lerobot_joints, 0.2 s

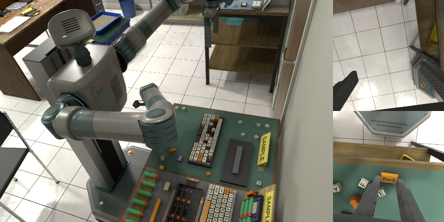R joints 104 5 -108 137 -97 72 -46, 344 18 28, 11 0 -99, 3 100 1, 33. L joints 124 78 -95 109 107 -114 35, 443 506 268, 0 0 -100, 0 -100 0, 128. Torso joints 601. Base. Camera 768 -665 972, -35 62 -70, 92 38 -13
{"right_j1.pos": 104.4, "right_j2.pos": 4.8, "right_j3.pos": -108.1, "right_j4.pos": 136.7, "right_j5.pos": -97.4, "right_j6.pos": 72.1, "right_j7.pos": -46.3, "right_grip.pos": 26, "left_j1.pos": 124.0, "left_j2.pos": 77.7, "left_j3.pos": -94.8, "left_j4.pos": 109.3, "left_j5.pos": 107.0, "left_j6.pos": -114.2, "left_j7.pos": 34.9, "left_grip.pos": 100, "t1.pos": 600.9, "forward.pos": 0.0, "left.pos": 0.0, "turn_left.pos": 0.0}

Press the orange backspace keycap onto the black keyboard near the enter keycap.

{"right_j1.pos": 106.3, "right_j2.pos": 5.8, "right_j3.pos": -105.4, "right_j4.pos": 135.3, "right_j5.pos": -92.1, "right_j6.pos": 73.8, "right_j7.pos": -34.4, "right_grip.pos": 24, "left_j1.pos": 124.0, "left_j2.pos": 77.7, "left_j3.pos": -94.8, "left_j4.pos": 109.3, "left_j5.pos": 107.0, "left_j6.pos": -114.2, "left_j7.pos": 35.0, "left_grip.pos": 100, "t1.pos": 601.0, "forward.pos": 0.0, "left.pos": 0.0, "turn_left.pos": 0.0}
